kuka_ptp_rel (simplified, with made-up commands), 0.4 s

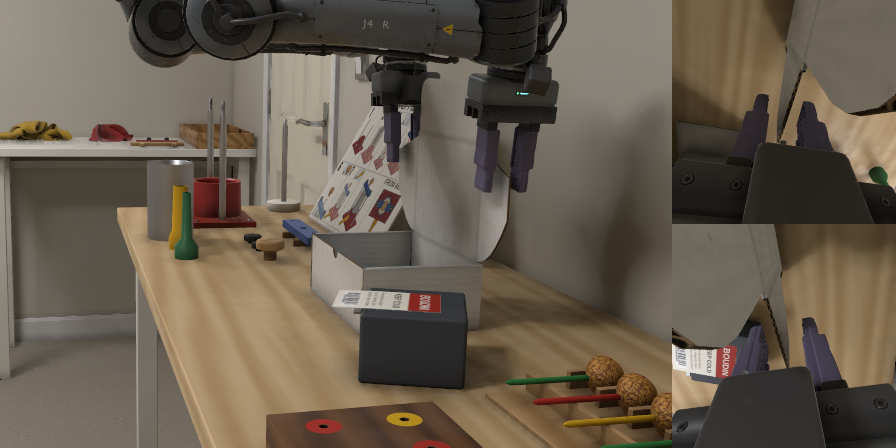R joints 26 -13 24 75 -65 -106 -43, 532 -189 1057, -1 12 -99, 100 0 -1, 35. L joints 19 -11 3 81 -26 -101 -63, 530 126 1056, 0 -12 -99, -100 -3 1, 30. Torso joints 771. Base. Camera 29 -1175 1186, 29 94 -17, 96 -29 3

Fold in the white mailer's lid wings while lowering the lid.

R: PTP_REL {A1 -0.02, A2 -0.03, A3 0.05, A4 0.06, A5 -0.04, A6 -0.05, A7 -0.06}
R: GRIP(28.6)
L: GRIP(21.6)
